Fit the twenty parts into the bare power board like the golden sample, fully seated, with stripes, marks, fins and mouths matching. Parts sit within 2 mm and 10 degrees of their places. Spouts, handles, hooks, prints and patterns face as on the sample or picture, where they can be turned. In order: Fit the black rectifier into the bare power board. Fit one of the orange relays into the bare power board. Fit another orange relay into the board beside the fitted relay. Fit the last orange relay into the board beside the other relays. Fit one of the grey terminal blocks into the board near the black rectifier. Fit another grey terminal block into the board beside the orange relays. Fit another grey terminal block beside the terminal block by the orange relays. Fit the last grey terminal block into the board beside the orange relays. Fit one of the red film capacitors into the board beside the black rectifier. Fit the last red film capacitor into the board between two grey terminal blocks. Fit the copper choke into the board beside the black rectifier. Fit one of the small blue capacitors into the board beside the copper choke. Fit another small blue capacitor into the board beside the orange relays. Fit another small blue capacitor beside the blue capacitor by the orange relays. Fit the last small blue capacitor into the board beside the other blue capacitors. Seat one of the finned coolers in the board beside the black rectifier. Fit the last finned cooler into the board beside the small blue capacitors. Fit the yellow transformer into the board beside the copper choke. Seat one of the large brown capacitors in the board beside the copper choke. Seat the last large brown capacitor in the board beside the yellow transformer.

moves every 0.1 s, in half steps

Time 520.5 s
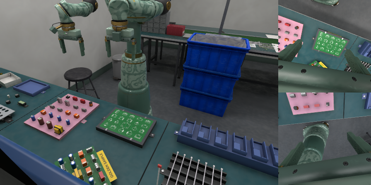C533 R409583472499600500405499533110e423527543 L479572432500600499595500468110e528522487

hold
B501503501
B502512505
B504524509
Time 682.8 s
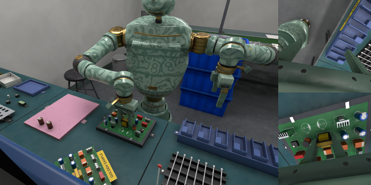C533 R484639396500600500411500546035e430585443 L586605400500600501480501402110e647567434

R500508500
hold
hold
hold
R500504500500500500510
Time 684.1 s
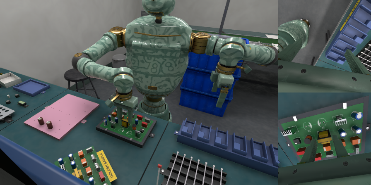C533 R484634396500600500411500545041e429582442 L586605400500600501480501402110e647567434

R472484500
R448494499500500500493e469506520
R422498498
R404498495
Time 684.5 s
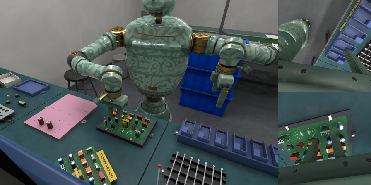C533 R470632395500600500411500545034e423582446 L586605400500600501480501402110e647567434

R396498496
R394498496
R392498496
R390498495
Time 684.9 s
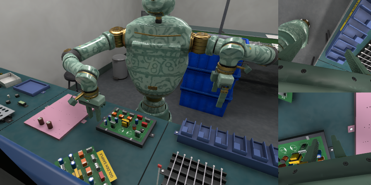C533 R446632395501600500411500545034e412582456 L586605400500600501480501402110e647567434

R391500498
R392500496
R392504496
R392506496
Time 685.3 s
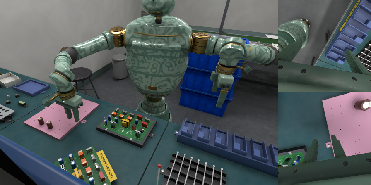C533 R422633394501600500411500545034e406582463 L586605400500600501480501402110e647567434

R392506496
R398506497
R407508498
R426506496
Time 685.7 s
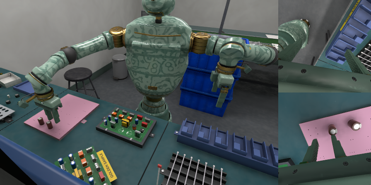C533 R403634394501600500411500545034e404582465 L586605400500600501480501402110e647567434

R452504498
R476500499
R492500499
R500498500500500500500
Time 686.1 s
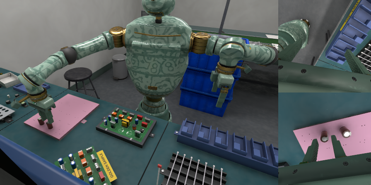C533 R395635393500600500411500545034e405582464 L586605400500600501480501402110e647567434

hold
R500500500
R500500500
hold
R502504500
R500514500500500502500
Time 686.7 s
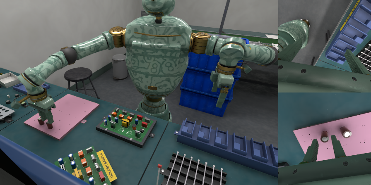C533 R396635393501600500411500545034e405582464 L586605400500600501480501402110e647567434

R500522502500498502500
R500522502
R500516500
R500510500
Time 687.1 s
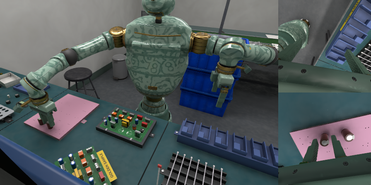C533 R395640393500600500411499545034e405584464 L586605400500600501480501402110e647567434

hold
hold
R502498502500500500481
hold
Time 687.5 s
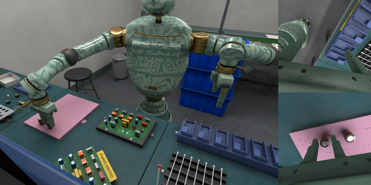C533 R396640393500600500411500545021e405584464 L586605400500600501480501402110e647567434

hold
hold
R500496500
R500486500
R502470500
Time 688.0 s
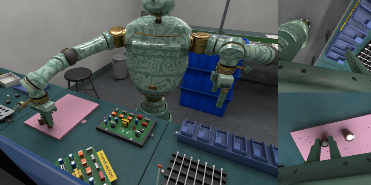C533 R396638393500600500411500545021e405584464 L586605400500600501480501402110e647567434

R510454499
R524444499
R547448496
R569460495
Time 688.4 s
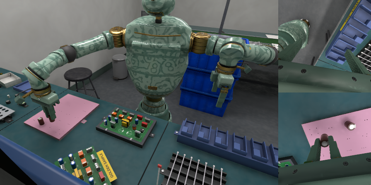C533 R401629392500600500411500545021e405580464 L586605400500600501480501402110e647567434

R586478493
R596492493
R600500491
R600500491
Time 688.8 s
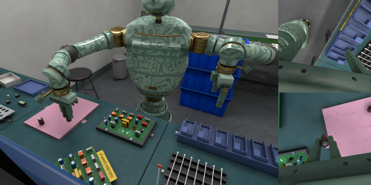C533 R424626390499600501411499545021e407578460 L586605400500600501480501402110e647567434

R598498491e528506471
R598498493
R598500493
R598500491
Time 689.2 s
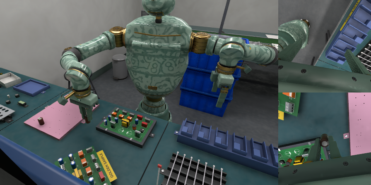C533 R446626388499600501411499545021e414579453 L586605400500600501480501402110e647567434

R598500491
R598500493
R598506493
R598512491
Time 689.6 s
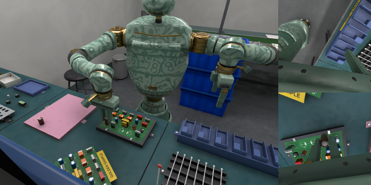C533 R468627385499600501411499545021e425578444 L586605400500600501480501402110e647567434

R596518491500500498500e561516468
R592520492
R575520494
R557518497
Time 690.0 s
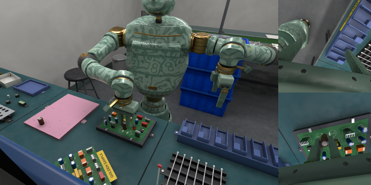C533 R484631383500600501411499545021e438581438 L586605400500600501480501402110e647567434

R533514498
R514510500
hold
hold
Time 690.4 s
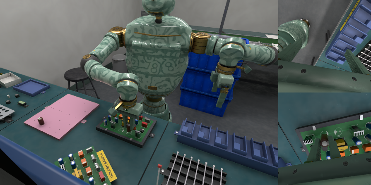C533 R489634383500600501411500545021e441582436 L586605400500600501480501402110e647567434

hold
R500508500498500500500
R500516502
R500516502
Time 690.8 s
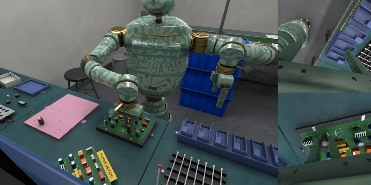C533 R489636383500600500411500545021e441583437 L586605400500600501480501402110e647567434

R500512500
R500512502
R500514502
R500512502
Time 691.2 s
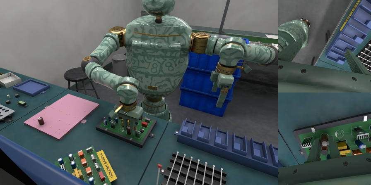C533 R489638383500600500411500545021e441585437 L586605400500600500480500402110e647567434

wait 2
R500504500
R500500500500500500510
R500500500500500500507
hold
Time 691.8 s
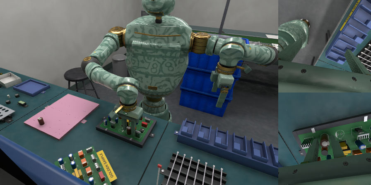C533 R489639383500600500411500545028e442585437 L586605400500600501480501402110e647567434

hold
R500496502
R500484502
R500472500
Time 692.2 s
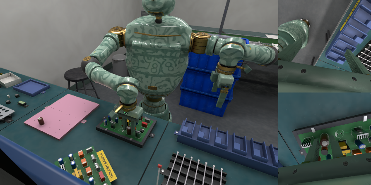C533 R489637383500600500411500545028e441584437 L586605400500600501480501402110e647567434

R500472500
R500480502
hold
R498496502
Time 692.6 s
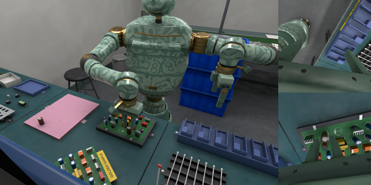C533 R489633383500600500411500545028e441582437 L586605400500600501480501402110e647567434

R498498500500500500479
R500498500
hold
hold
R500502502
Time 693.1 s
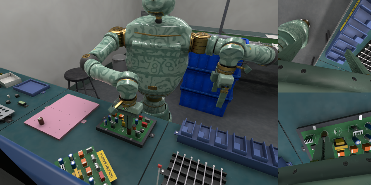C533 R489633383500600500411500545003e441581437 L586605400500600501480501402110e647567434

R500508502
R500514500
R500516500
R500516502
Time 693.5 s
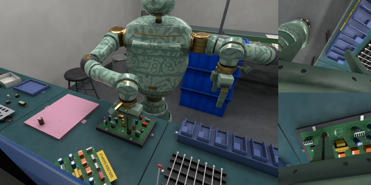C533 R489635383500600500411500545003e441583437 L586605400500600500480500402110e647567434

R500524502
R500530502
R500532502
hold
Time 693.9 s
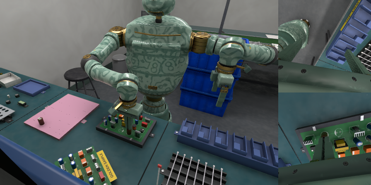C533 R489635383500600499411501545003e441583437 L586605401500600500480500402110e647567434

hold
R500516502
R498502502
R488494502
R473488505
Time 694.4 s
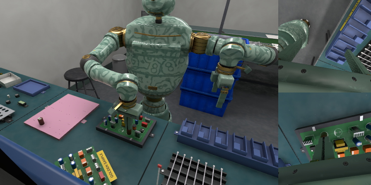C533 R489635383500600500411500545003e440582437 L586605400500600501480501402110e647567434

R448484509
R426486512
R407492514e437504534
R399498515500500500531e436508540
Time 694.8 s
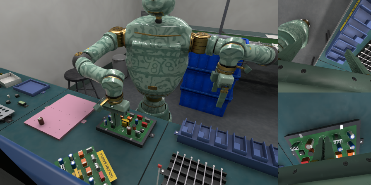C533 R473632385501600500411501545003e429582442 L586605400500600501480501402110e647567434

R395500516e436504544
R395498516e442502543
R395500516
R393500516
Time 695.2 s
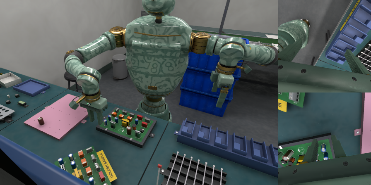C533 R449632389501600500411501545034e415582453 L586605400500600501480501402110e647567434

R393500516
R395498516
R395500516
R395500514
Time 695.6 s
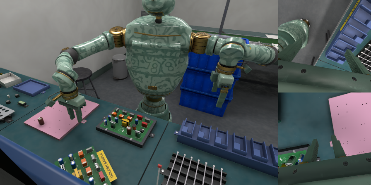C533 R426632393501600500411501545034e407582462 L586605400500600501480501402110e647567434

R395502514
R395506516
R395508516
R397506515502500502500
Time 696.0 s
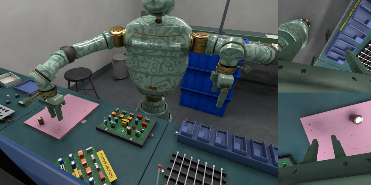C533 R405633396501600500411501545034e402582468 L586605400500600501480501402110e647567434

R405508514
R418508513
R440506510
R465502505500502500500
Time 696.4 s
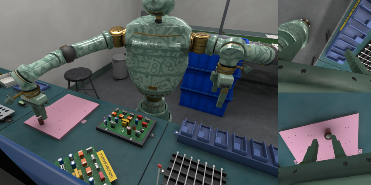C533 R384634400501600501411500545034e402582469 L586605400500600500480501402110e647567434

R486500500
R496500499
hold
hold
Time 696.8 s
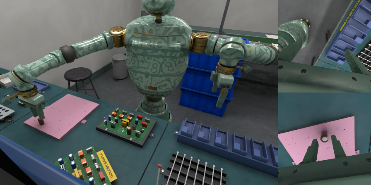C533 R382635400501600501411500545034e402582468 L586605400500600501480501402110e647567434

R502510502498498502500
R500520500
R500524500
R500520500
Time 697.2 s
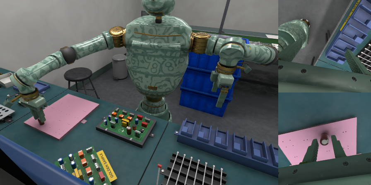C533 R382639400500600500411500545034e402583469 L586605400500600501480501402110e647567434

R502514500
R502506502500500500481
hold
hold
